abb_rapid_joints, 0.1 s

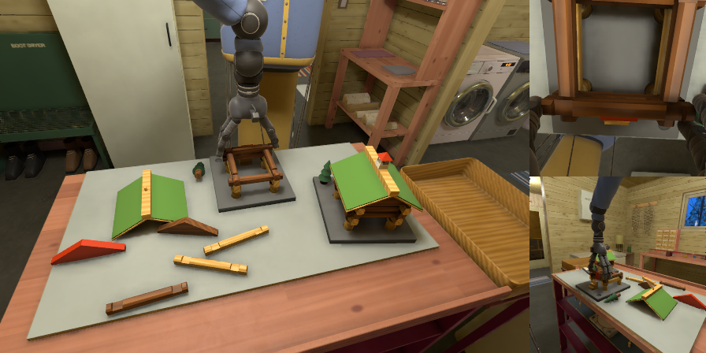R joints 110 21 -127 125 -56 0 -98, 576 -54 124, -1 0 -100, 27 -96 0, 152, tips 0 -92 176, 15 92 178, -15 82 180. Torso joints 818. Base. Camera 1296 -7 617, -76 1 -65, -2 100 5
MoveAbsJ [109.8,20.7,-126.6,124.5,-55.8,-0.1,-97.7], vmax, fine, tool0;
g_MoveTo 152.3;
Set_thumb [0.0,-91.9,176.4];
Set_index [15.2,92.2,177.5];
Set_middle [-15.2,82.0,179.7];
Set_torso [817.8];
Set_base [0.0,0.0,0.0];

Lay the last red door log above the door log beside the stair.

Set_thumb [0.0,-94.4,175.0];
Set_index [15.2,94.2,176.0];
Set_middle [-15.2,85.0,179.6];
